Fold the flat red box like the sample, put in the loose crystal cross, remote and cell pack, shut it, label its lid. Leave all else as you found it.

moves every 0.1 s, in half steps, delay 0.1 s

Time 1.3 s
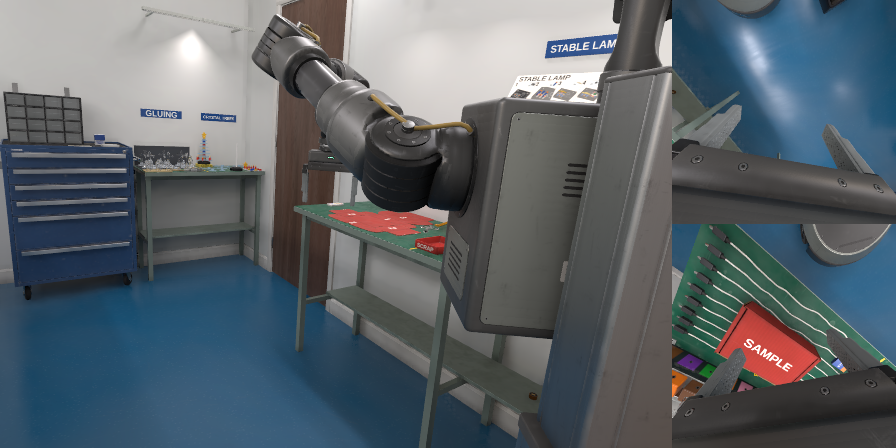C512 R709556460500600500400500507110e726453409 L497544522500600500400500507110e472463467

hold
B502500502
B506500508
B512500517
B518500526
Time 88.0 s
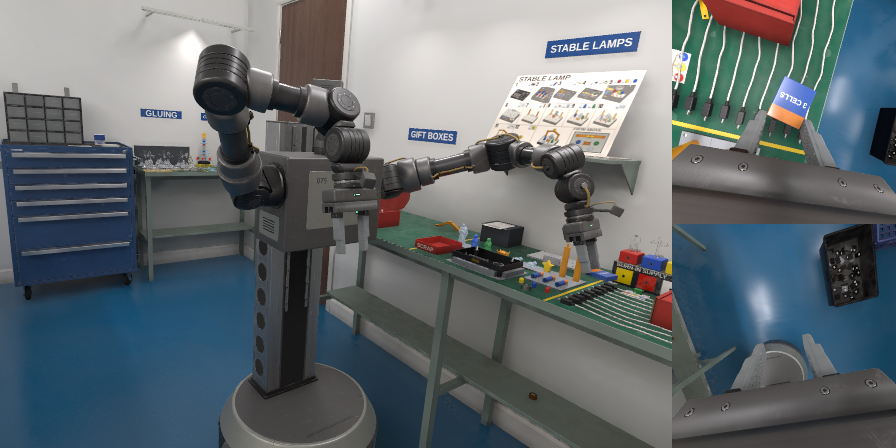C512 R511559466512598483420500440050e443478467 L669574517523593471422500438047e632506594

L404472519507502505500e490466522
L394480519507500505500e485458515
L392482518507500505500e480454511
L391484520507502505500e478458506
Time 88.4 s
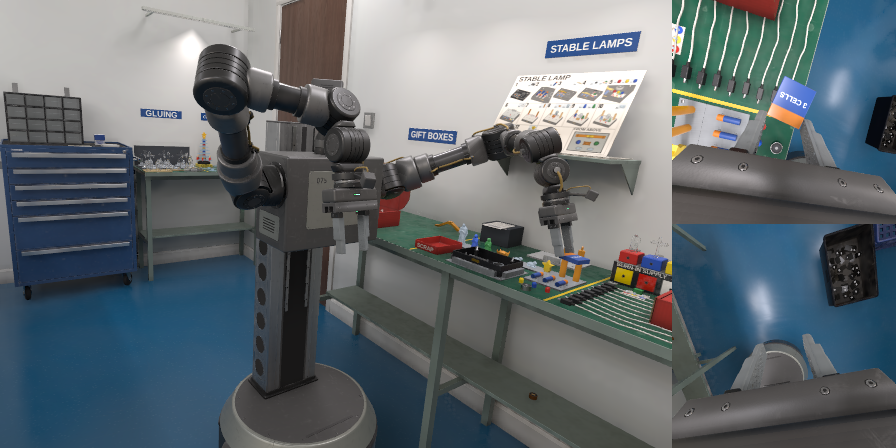C512 R511559466512598483420500440050e443478467 L651567521521594474421500438047e630498599

L391486520508502506500e473454501
L392484518508500508500e471454496
L392482518508500508500
L390484517507502505500
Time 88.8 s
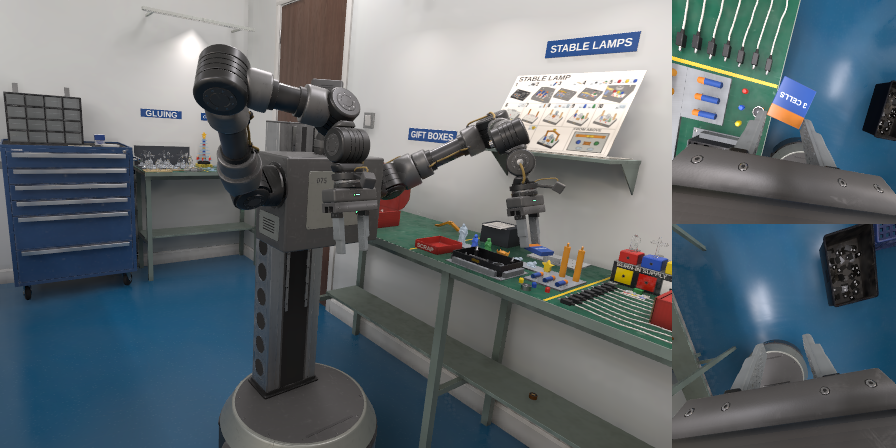C512 R511559466512598483420500440050e443478467 L629563525518596478421500439047e625489600

L392484518507502505500e464454488
L398484519507500505500e457450488
L405486517507500505500e464460487
L427490512e477478488
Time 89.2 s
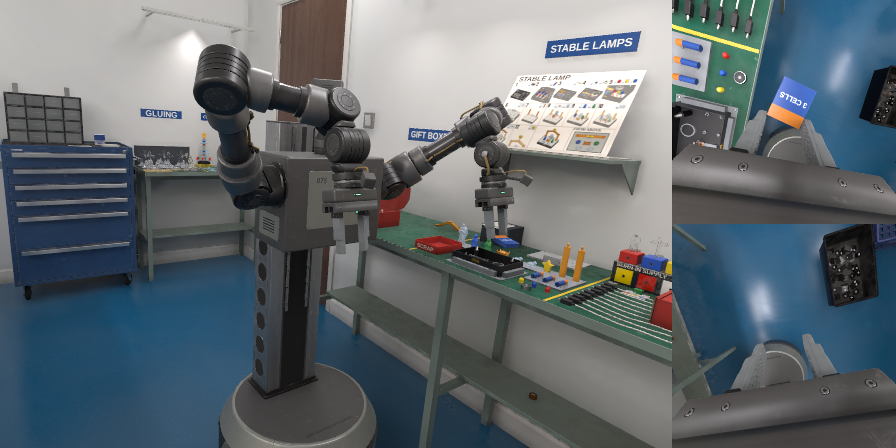C512 R511559466512598483420500440050e443478467 L611560528515597481420500439047e618480598

L453494508503502503500e484486491
L477498503503500503500
L493500501501500503500
hold
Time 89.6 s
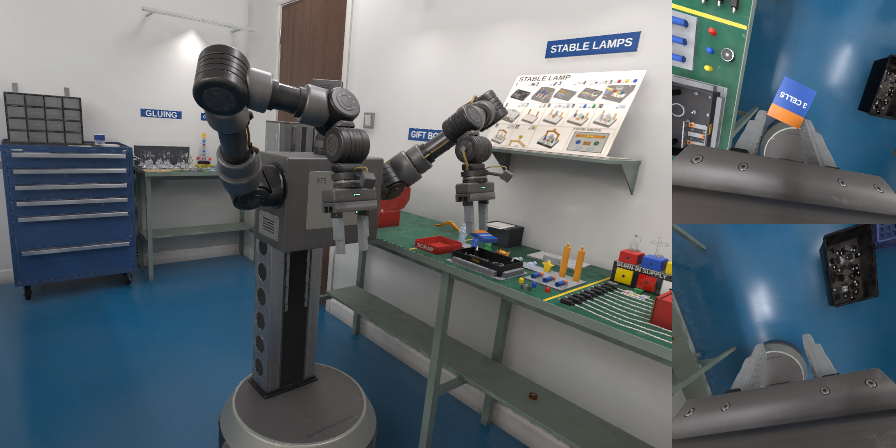C512 R511559466512598483420500440050e443478467 L597558530513598484420500440047e614477596

L500500500
hold
L504500500
L512502497
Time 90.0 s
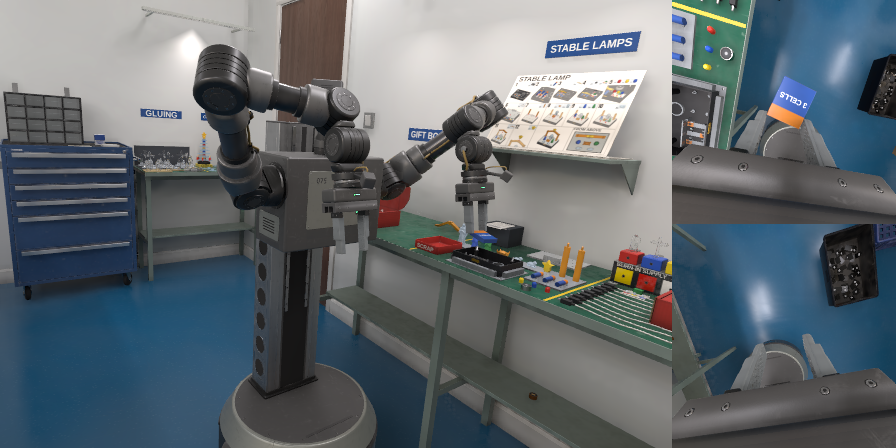C512 R511559466512598483420500440050e443478467 L597558530512598483420500440047e614477596

L528506495498500499500
L544510493497500497500
L559514489497500497500
L572516486495498496500
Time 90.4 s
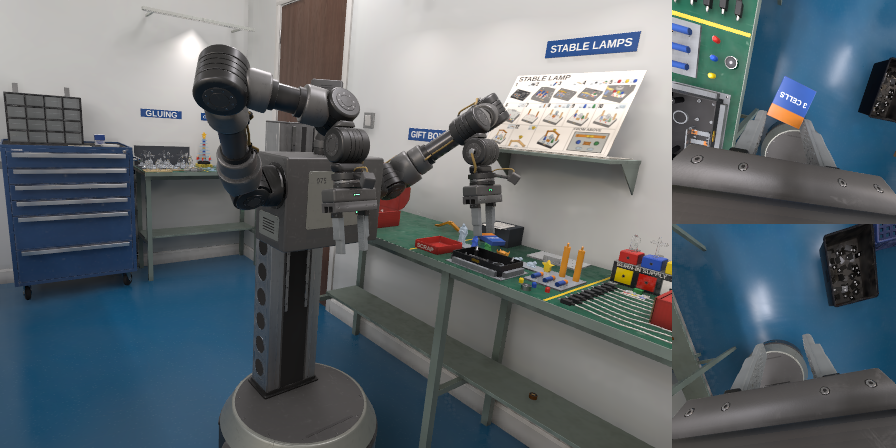C512 R511559466512598483420500440050e443478467 L604560529513598483420500440047e616479597

L581516485
L583518484495500496500
L583518484493500495500e520522509
L583518484e518522508
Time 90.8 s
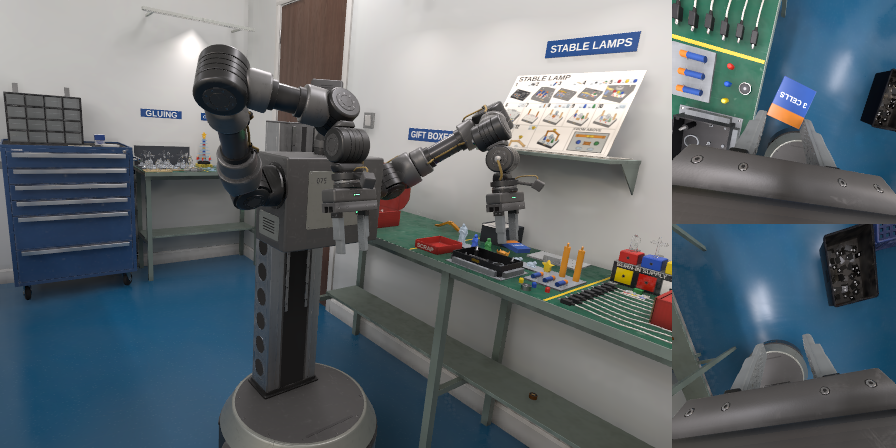C512 R511559466512598483420500440050e443478467 L620564526515597480420500439047e621485599

L581516485495498496500e515522505
L582516483495498496500e515524500
L583518484493500495500
L583516484493500495500e520534498
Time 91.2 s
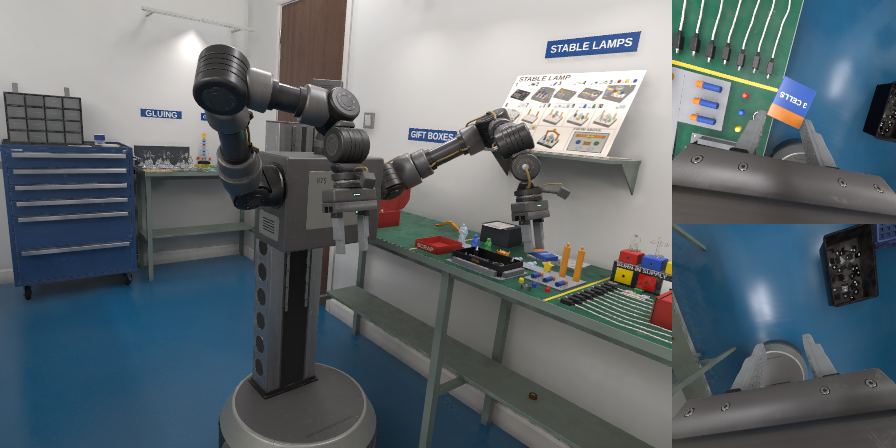C512 R511559466512598483420500440050e443478467 L637567522518596477421500439047e624489599

L583518486e522542494
L582518483495498496500e517536490
L582518483495498496500e514534489
L580516482493500495500e515538487
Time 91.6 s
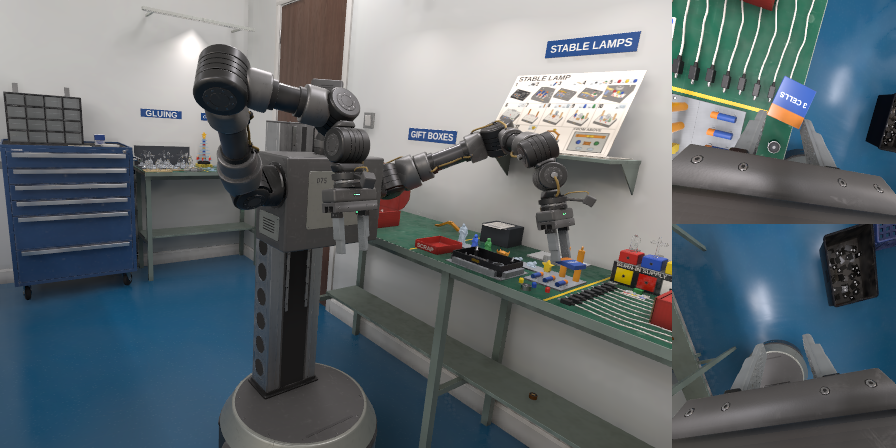C512 R511559466512598483420500440050e443478467 L654571519520594474421500438047e628497598

L574522484495500496500e514540482
L568528484495500496500e510532478
L554538482
L539548480
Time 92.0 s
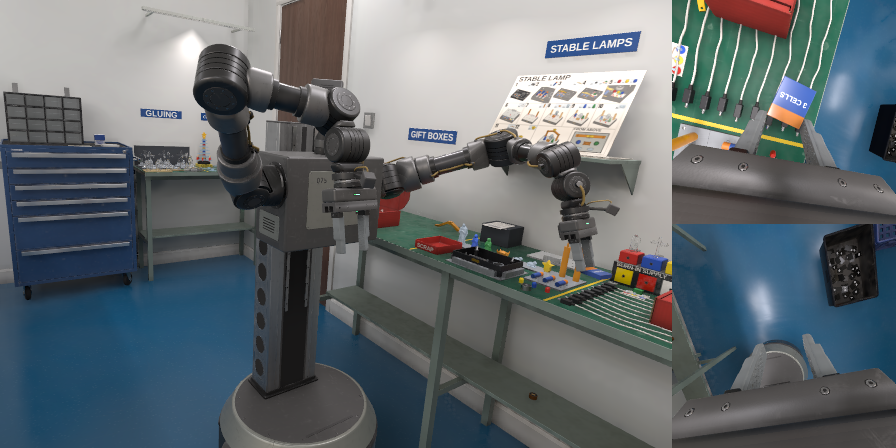C512 R511558466512598483420500440050e443478467 L667575517522593472421500438047e631504594

L527554479498500499500
L520556480
L514554482
L512548483
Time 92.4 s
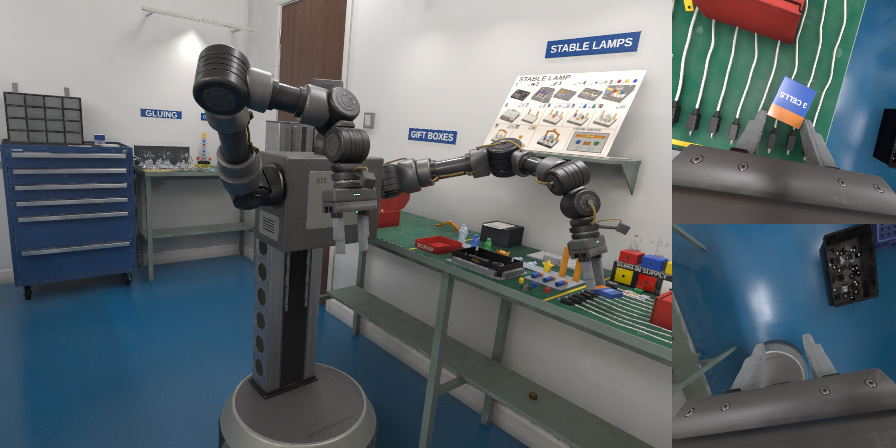C512 R511559466512598483420500440050e443478467 L674587512523593471421500438047e632511588

L508540486
L507532490
L505522493
L504514495
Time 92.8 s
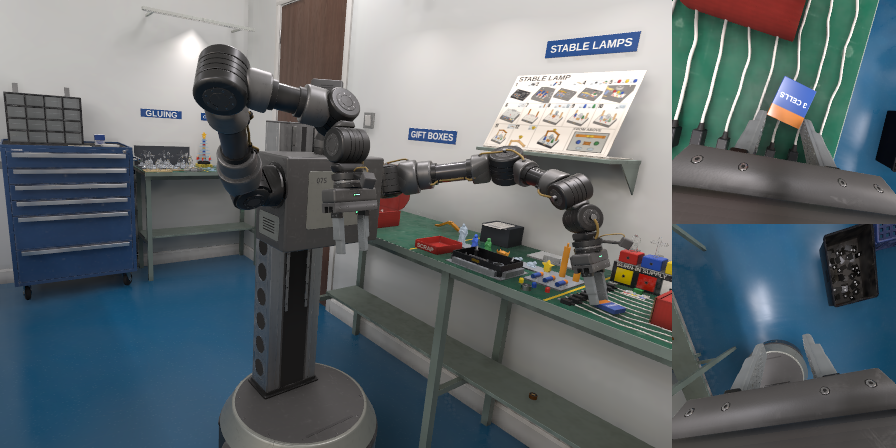C512 R511559466512598483420500440050e443478467 L676595510523593471421500438047e632517584

L501508498500500500525
hold
L500500500
hold
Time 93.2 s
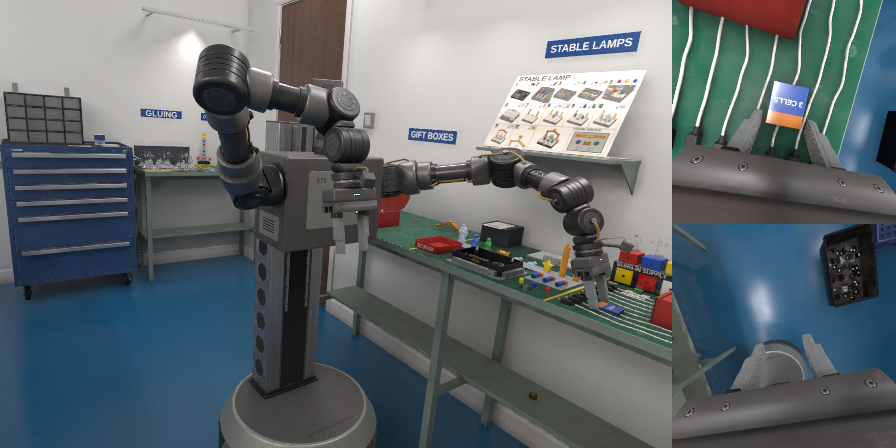C512 R511559466512598483420500440050e443478467 L676597509523593471421500438058e632518583

hold
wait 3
L509502489507500505492
L516502479514500508500
L516504474512500507500e460530411
